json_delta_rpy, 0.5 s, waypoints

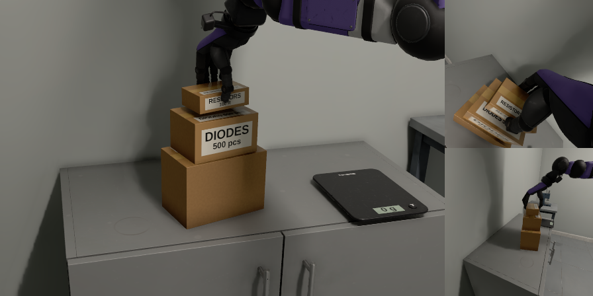R 387 157 252, 0 -1 -100, 96 28 0, 65, tips 14 8 122, 21 88 123, 4 88 123, -13 88 119, -28 85 106. Camera -645 436 559, 89 -26 -37, -27 -96 2

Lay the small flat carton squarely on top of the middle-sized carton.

{"arm": {"position": {"x": -4.0, "y": 1.5, "z": -9.3}, "grip": 0.55, "thumb": {"thumb_x": 0.0, "thumb_y": 5.0, "thumb_z": 0.0}, "index": {"index_x": 0.1, "index_y": -2.0, "index_z": 0.0}, "middle": {"middle_x": 0.0, "middle_y": -1.0, "middle_z": 0.0}, "ring": {"ring_x": 0.0, "ring_y": -1.0, "ring_z": 0.0}, "little": {"little_x": -0.1, "little_y": 0.0, "little_z": 0.0}}}
